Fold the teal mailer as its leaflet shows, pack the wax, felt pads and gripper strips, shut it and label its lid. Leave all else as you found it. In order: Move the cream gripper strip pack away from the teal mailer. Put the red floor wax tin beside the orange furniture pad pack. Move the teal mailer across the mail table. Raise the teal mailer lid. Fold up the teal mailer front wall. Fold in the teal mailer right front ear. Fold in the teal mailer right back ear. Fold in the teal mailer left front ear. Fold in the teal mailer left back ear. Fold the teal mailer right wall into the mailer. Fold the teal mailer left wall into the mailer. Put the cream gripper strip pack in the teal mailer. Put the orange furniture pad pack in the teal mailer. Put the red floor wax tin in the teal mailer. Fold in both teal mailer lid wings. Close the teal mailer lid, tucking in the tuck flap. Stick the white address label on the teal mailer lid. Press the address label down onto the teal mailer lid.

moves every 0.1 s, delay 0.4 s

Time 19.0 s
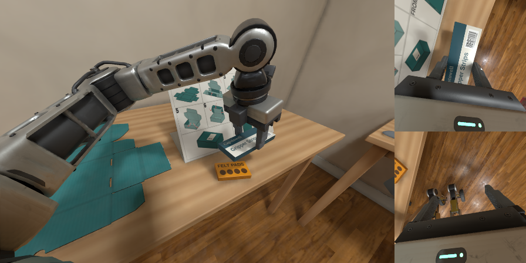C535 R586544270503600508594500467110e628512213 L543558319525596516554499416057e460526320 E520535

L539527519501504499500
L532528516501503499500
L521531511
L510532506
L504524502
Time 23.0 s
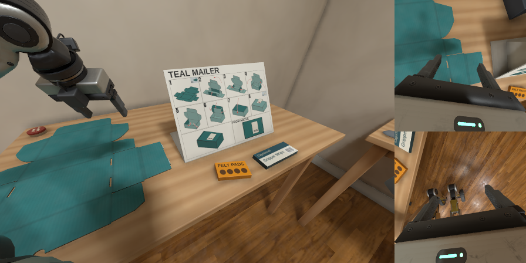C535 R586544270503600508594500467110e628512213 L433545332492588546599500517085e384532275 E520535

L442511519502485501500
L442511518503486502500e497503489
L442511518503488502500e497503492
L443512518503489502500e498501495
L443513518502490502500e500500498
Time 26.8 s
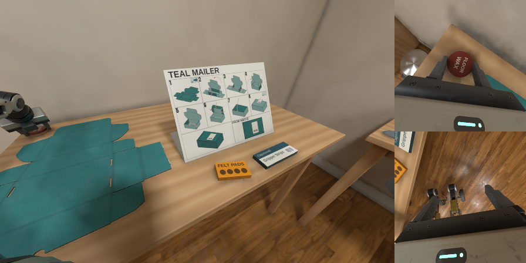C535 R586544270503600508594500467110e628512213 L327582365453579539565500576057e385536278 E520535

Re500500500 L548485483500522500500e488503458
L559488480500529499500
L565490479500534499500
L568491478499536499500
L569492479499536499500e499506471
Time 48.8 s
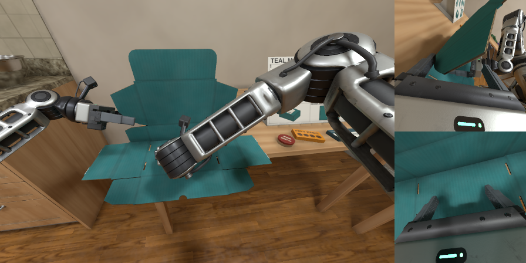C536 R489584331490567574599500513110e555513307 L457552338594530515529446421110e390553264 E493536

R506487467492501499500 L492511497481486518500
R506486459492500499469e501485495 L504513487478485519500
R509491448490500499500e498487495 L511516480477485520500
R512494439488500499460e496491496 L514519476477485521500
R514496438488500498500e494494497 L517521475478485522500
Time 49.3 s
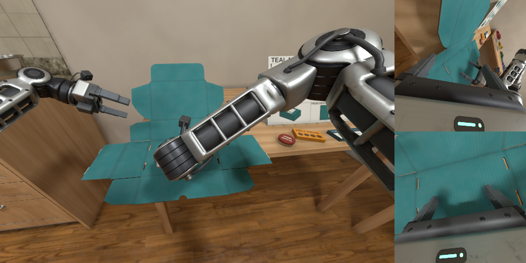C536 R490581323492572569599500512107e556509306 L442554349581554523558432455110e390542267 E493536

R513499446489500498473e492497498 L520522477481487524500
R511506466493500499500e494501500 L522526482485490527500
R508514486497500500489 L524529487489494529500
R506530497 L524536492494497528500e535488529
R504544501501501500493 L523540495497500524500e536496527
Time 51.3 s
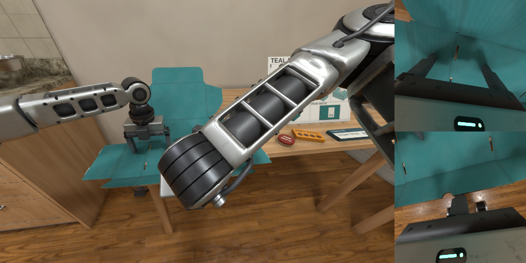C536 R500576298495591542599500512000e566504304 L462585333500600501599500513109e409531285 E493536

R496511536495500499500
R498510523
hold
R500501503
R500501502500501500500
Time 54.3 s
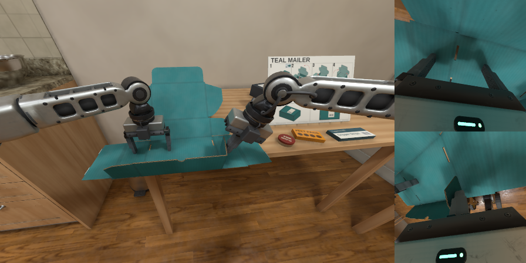C536 R522574324460591509591540493000e609524291 L462585333500600501599500513109e409531284 E493536

hold
hold
hold
hold
hold
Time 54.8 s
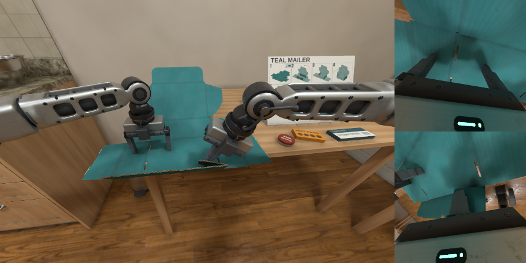C536 R510577314457590509589544491000e604524294 L462585333500600501599500513109e409531284 E493536

R500501501
R500502502
hold
R500501501
hold
R502499502
R510493513
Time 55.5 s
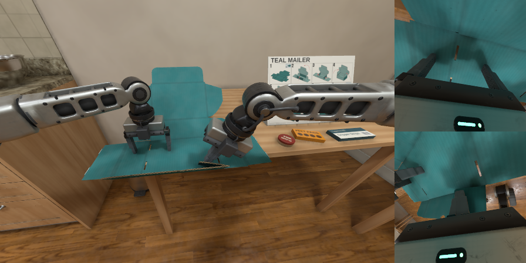C536 R510577315457590509589544491000e604524294 L462585333500600501599500513109e409531284 E493536

R521487526500500498500
R536488529501498496500e515497486
R546493527501497496500e520499481
R549498531499500500500
R547500538497505506500
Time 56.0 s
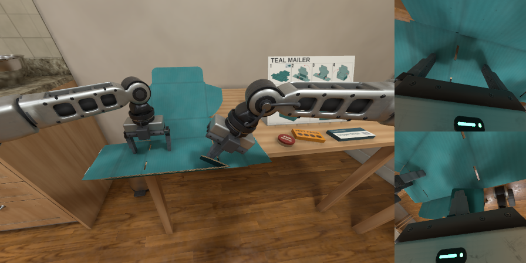C536 R514574320457590509590543491000e606524293 L462585333500600501599500513109e409531284 E493536

R540503546495508512500
R531504551494508516500
R517506553493504516500
R506507553494500516500
R500508547495498513500
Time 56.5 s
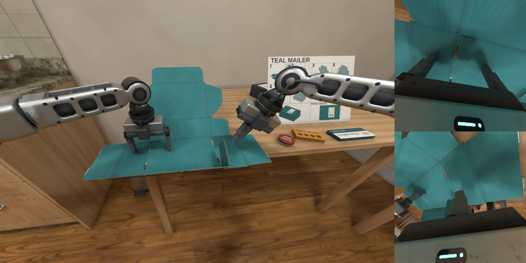C536 R537572336454589508588546488000e615526285 L462585333500600501599500513109e409531284 E493536

R500509539496498510500
R499509533497498508500
R496510530498498506500
R481509527499499503500
R468507519
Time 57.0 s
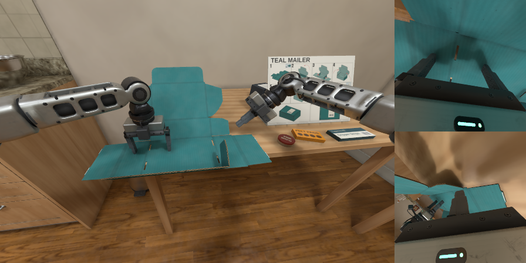C536 R543576364431572499571567478000e603536296 L462585333500600501599500513109e409531284 E493536

R469503503e490497504
R481498487500502499500
R494491474500504499500
R501488467501505499500
R499489465502505498500
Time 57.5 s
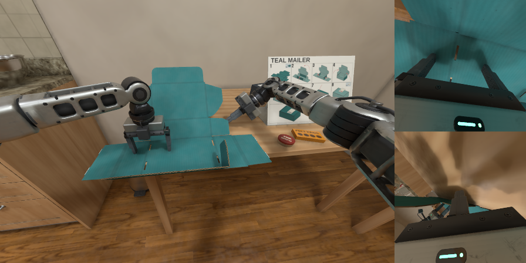C536 R532579374427568496567571478000e586539306 L463585333500600501599500513109e409531284 E493536

R493492466503504496500
R485494469504502493500
R477497473503500489500
R471498481502497486500
R468501488502493485500e474479518
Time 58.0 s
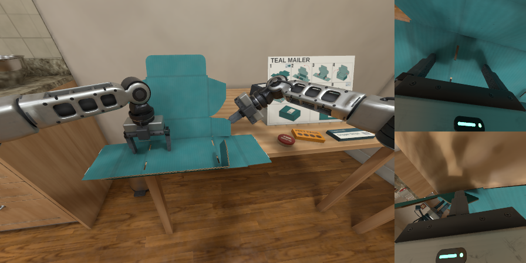C536 R530573358430571504568569475000e606534294 L462585333500600501599500513109e409531284 E493536

R466505496501490486500
R467508502500489488500
R469513509499492491500
R474517514499496495500
R484513511
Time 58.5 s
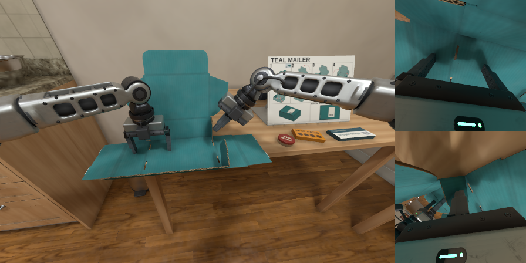C536 R515573349448585504584552484000e598524299 L462585333500600501599500513109e409531285 E493536

hold
R500500502501500500500
hold
R500501501
hold
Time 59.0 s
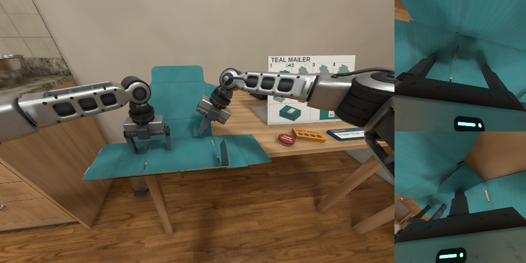C536 R505578352456590499589544490000e584525306 L462585333500600501599500513109e409531284 E493536

R506496499499501502500
R518486495499504505500
R525478492500505506500
R520476489500504504500
R510478486500501499510 L500499499499501500494
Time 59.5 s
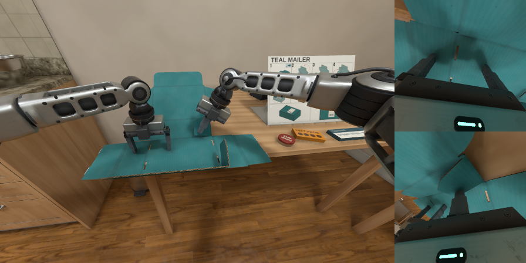C536 R506577352455589500589545490000e585525306 L463585333500600501599500513109e409531284 E493536

R500480482500496492508 L498478497
R492481477501491483513 L495457494500500500473
R485481472502486474500e460463509 L490451488501500500500e488475490
R482483474502485470527 L484459479502500500464e481477483
R482486478502486473500 L478467468503500500500
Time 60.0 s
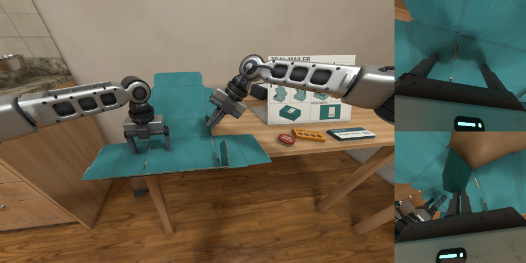C536 R513565345454589502588546488006e595520299 L462581332500600500599500512103e409529284 E493536

R483493484501490481530 L479477458504500499475
R485501491501495491500 L483490452504500495500
R488510496500499497537 L488502446504500490485
R490518499500500500500 L491508440504499484500
R492526500500500500513 L494512441504499481493
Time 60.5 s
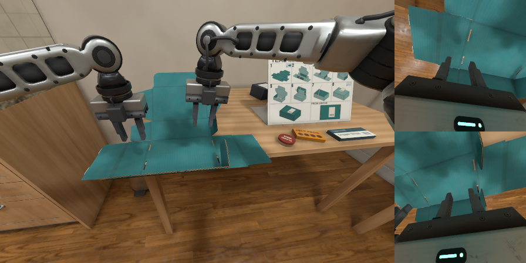C536 R506558334495600500599505510052e576506303 L455562321500600504599500513028e401521277 E493536

R495533500 L496515451503500482500
R498539500 L499522466502500486500
R500544500e501517506 L504534484
R500542500e500516505 L506541500500500497500
R500533500e499513504 L506540511
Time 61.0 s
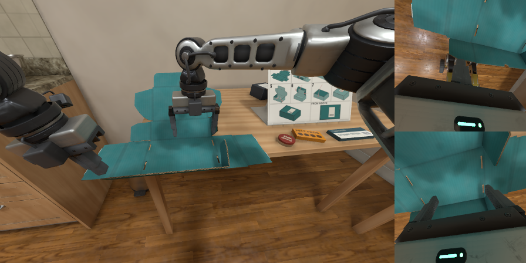C536 R500568332501600500599499512110e567509306 L450565290526596514595472512000e378529242 E493536

R500521500 L500526520
L492503528502500501500
R501510500 L488488533503499501500
Re500505501 L492484535502498500500e505494517
L500486535500496499500e509494525
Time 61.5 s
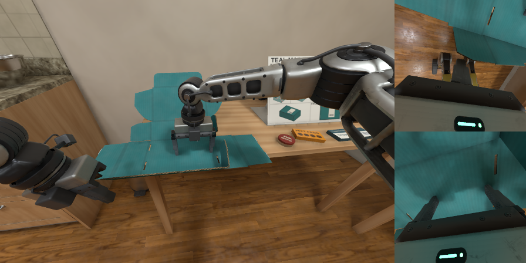C536 R500586332500600500599500512109e566516308 L451583290533593515593465512000e376536238 E493536

L510487535498493499500e512495532
L519488531497491497500e515496534
L528490523497489495500e515495530
L535493514497490493500
L538498504498493493500
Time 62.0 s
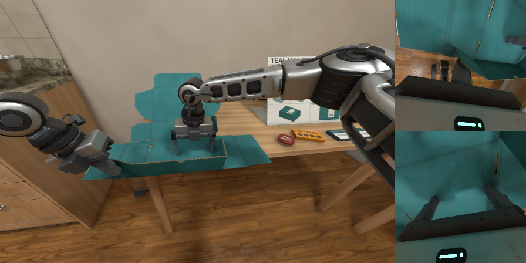C536 R500586332500600501599500512109e566516308 L450577308532593518592465517000e380534250 E493536

L537504495500497494500
L533510485500499497500
L525511484
L512507491
L503503498
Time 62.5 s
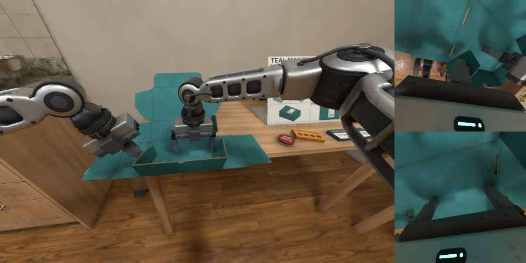C536 R500585332500600500599500512109e566516308 L467574314539590519585457531000e387533263 E493536

hold
hold
hold
hold
L499502502
hold
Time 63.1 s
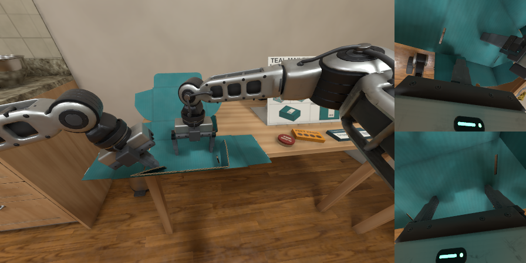C536 R500585332500600501599500512109e566516308 L474577309540590519584456532000e389534266 E493536

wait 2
L487494512
L472488523500500501500
L458488522500502503500
L449493516501503504500e486496478
L444497519500499500500e485499474
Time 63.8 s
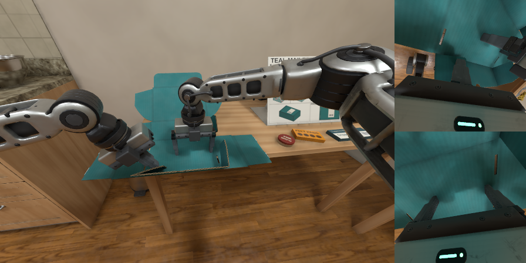C536 R500585332500600501599500512109e566516308 L472576311539590519584456532000e388534265 E493536

L446500526499495494500e488504478
L452502537498492487500e494509489
L459503545498492483500
L468508550498495482500
L477512551499499482500
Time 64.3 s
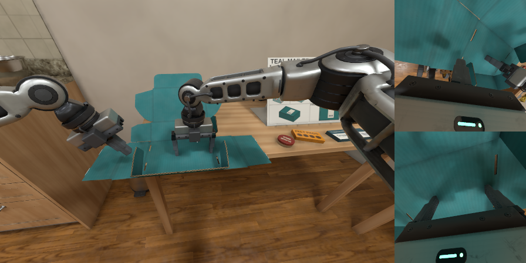C536 R500585332500600501599500512109e566516308 L445572322540590519584456533000e382533254 E493536

L486513545500501486500
L493513538500501490500
L497512535499502492500
L503512533499502494500
L518511531
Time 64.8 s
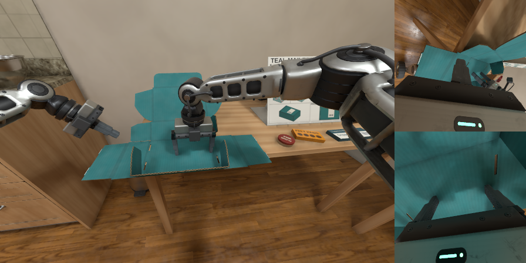C536 R500585332500600500599500512109e566516308 L429576346564574520564434539000e388541264 E493536

L529507524500499500500
L530502509e505499504
L522496492500498501500e483499488
L511489476500497501500e467498473
L504485467500496501500e462494464
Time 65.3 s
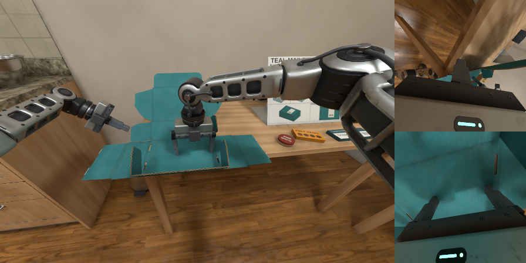C536 R500585332500600500599500512109e566516308 L434581362571568518558428538000e404544281 E493536

L508487465501496503500
L515489469501497505500
L524491475500499508500
L531494482499502511500
L535498489498505513500
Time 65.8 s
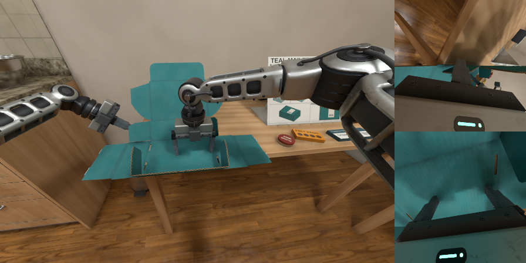C536 R500585332500600500599500512109e567516308 L441575351568570524558430541000e390541267 E493536

L535501496497508515500
L534506503497511514500
Re499504501 L532509510497511512500e534490533
L528515517497508508500e533496528
L522518520499503504500e528501522
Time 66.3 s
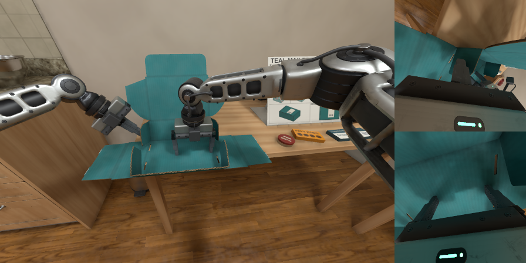C536 R500585332500600501599500512109e566516308 L456572342552583519573444539000e392535270 E493536

L511514513500501502500
L503505505
hold
hold
L498499499500499499500
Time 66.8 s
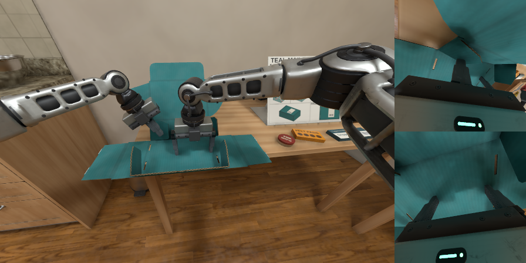C536 R500585332500600500599500512109e566516308 L469578349543590511584456532000e406533283 E493536

L490490490501498497500
L480481481501496495500
L471478478498493493500
L467480478493491490500
L468483481485487486500
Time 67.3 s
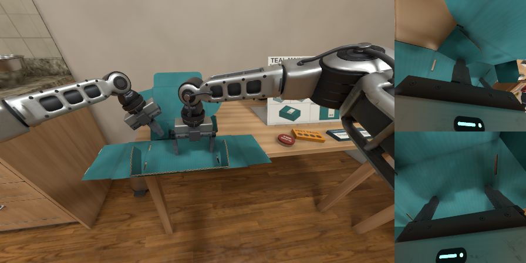C536 R500585332500600500599500512109e566516308 L467577347544589512583455532000e403533281 E493536

L472486485477484484518
L484486492475483483500
L496485497476483483540
L502486499477483483529e499502500
L502487500477483484530
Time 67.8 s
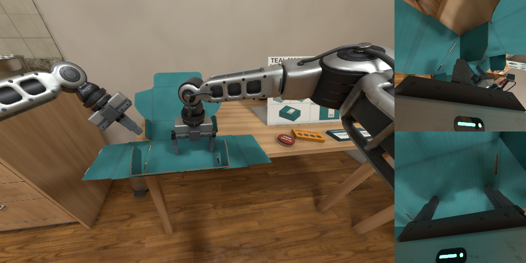C536 R500585332500600501599500512109e566516308 L452566336559580507563448557000e390534267 E493536

L503491501477483484500
L505494502477484483520
L509496504478484483500
L514498507478483484520e498517495
L518501508479484485500e501525498
